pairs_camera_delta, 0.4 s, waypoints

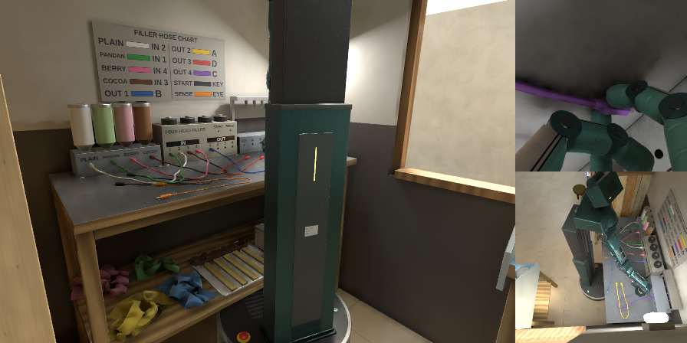R 58 -107 1543, -34 81 48, -72 -55 43, 22, tips 0 29 106, 12 7 150, -13 7 150. Base. Camera 298, 1 -97 -25

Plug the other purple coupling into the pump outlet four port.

position x=-1 y=-19 z=-6 rotation rx=-0.4 ry=+0.5 rz=+0.0 grip=-14 thumb thumb_x=+0 thumb_y=+0 thumb_z=+1 index index_x=-22 index_y=-13 index_z=-15 middle middle_x=+22 middle_y=-13 middle_z=-15 | base forward=+0 left=+0 turn_left=+0.1
